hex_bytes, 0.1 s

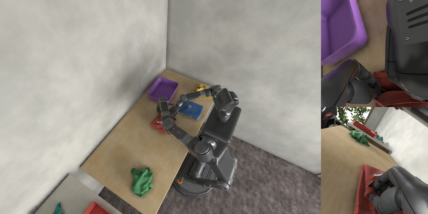R 118 1348 871, -21 91 -35, -67 -39 -63, 0, tips 15 46 121, 22 56 125, 3 54 124, -12 50 122, -28 52 109. L 10 1348 937, -21 91 -35, -11 -38 -92, 0, tips 14 -41 125, 20 -52 126, 5 -52 126, -13 -47 122, -28 -49 109. Base. Camera 1383, 0 80 60, 100 0 0

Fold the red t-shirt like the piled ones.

8008008008287FF804FFF7F374D84D80D88D82680086680D7F384D8007F384080D8008037F5821817804FFF7E68DA86680D73384D80078D81A8007C08007E67A680D800800800
